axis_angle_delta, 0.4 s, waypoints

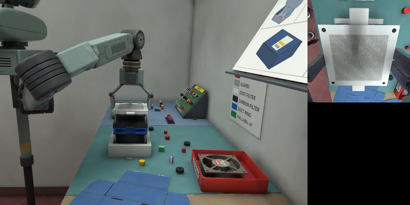R 569 -19 159, 0 0 -100, 100 2 0, 119. Base. Camera 592 -880 366, 7 98 -21, 100 -6 3

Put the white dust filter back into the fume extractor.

position: -0.1 0.0 -0.6; rotation: 0.18 -0.12 -0.98 0.2; gripper: 11.0
